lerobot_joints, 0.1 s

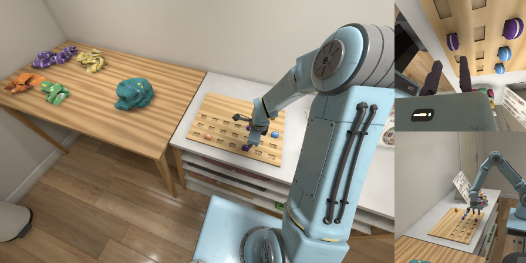R joints -12 34 7 122 -17 29 109, 467 121 90, -1 -1 -100, 100 0 -1, 36. Torso joints 535. Base. Camera 8 210 712, 54 20 -82, 34 -94 0
{"j1.pos": -11.5, "j2.pos": 34.1, "j3.pos": 6.6, "j4.pos": 121.8, "j5.pos": -17.1, "j6.pos": 29.0, "j7.pos": 108.7, "grip.pos": 50, "t1.pos": 535.0, "forward.pos": 0.0, "left.pos": 0.0, "turn_left.pos": 0.0}

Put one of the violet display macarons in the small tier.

{"j1.pos": -13.2, "j2.pos": 36.2, "j3.pos": 5.9, "j4.pos": 121.7, "j5.pos": -16.7, "j6.pos": 26.6, "j7.pos": 110.2, "grip.pos": 50, "t1.pos": 535.1, "forward.pos": 0.0, "left.pos": -0.2, "turn_left.pos": 0.0}
